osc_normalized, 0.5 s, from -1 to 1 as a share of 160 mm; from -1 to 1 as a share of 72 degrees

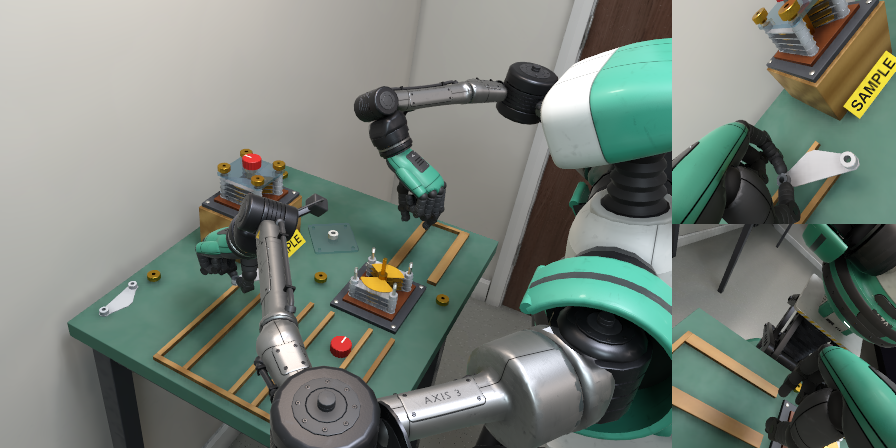R 396 -139 102, 1 1 -100, -100 3 0, 14, tips 15 26 125, 15 67 125, 6 44 75, -10 40 66, -21 39 60. L 585 151 63, 1 0 -100, -93 35 -1, 3, tips 18 -33 106, 19 -58 108, 7 -45 63, -10 -42 56, -22 -42 51. Base. Camera 127 748 709, 36 -74 -57, -87 -48 8

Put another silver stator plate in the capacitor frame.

[0.000, 0.000, 0.000, 0.000, 0.000, 0.000, 0.72, 0.000, 0.000, 0.000, 0.000, 0.000, 0.000, 0.000, 0.000, 0.000, 0.000, 0.000, 0.000, 0.000, 0.000, 0.000, -0.564, -0.304, 0.116, -0.006, -0.007, -0.414, 1.00, 0.000, 0.000, 0.000, 0.000, 0.000, 0.000, 0.000, 0.000, 0.000, 0.000, 0.000, 0.000, 0.000, 0.000, 0.000, 0.000, 0.000, 0.000]
